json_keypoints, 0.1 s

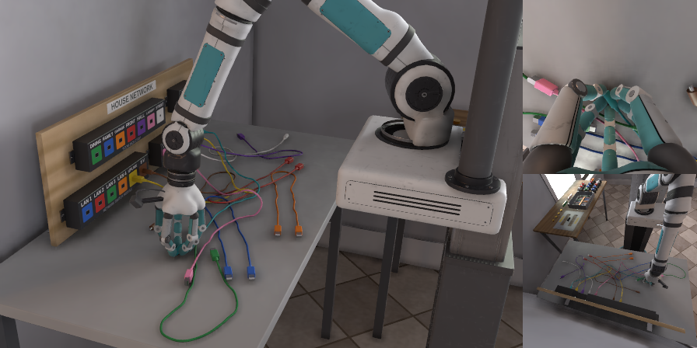R 514 151 17, 2 12 -99, -10 -99 -12, 27, tips 0 -22 146, 14 -4 147, 13 18 147, -13 17 147, -12 -4 148. Base. Camera -9 1155 707, 29 -86 -41, -94 -33 3
{"arm": {"points": [512.4, 137.2, 136.5, 516.6, 174.7, 20.1, 511.8, 127.9, 14.5], "thumb": [0.0, -22.3, 146.5], "index": [13.8, -4.1, 147.3], "middle": [12.8, 17.5, 146.6], "ring": [-12.6, 16.9, 146.9], "little": [-11.9, -3.6, 147.8]}, "base": [0.0, 0.0, 0.000]}

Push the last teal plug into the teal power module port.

{"arm": {"points": [511.9, 136.6, 135.0, 515.0, 165.5, 17.6, 511.8, 135.7, 14.0], "thumb": [0.0, -16.3, 144.5], "index": [2.8, -1.1, 142.3], "middle": [7.8, 10.5, 143.6], "ring": [-7.6, 9.9, 142.9], "little": [-3.9, -1.6, 142.8]}, "base": [-0.1, 0.0, 0.000]}
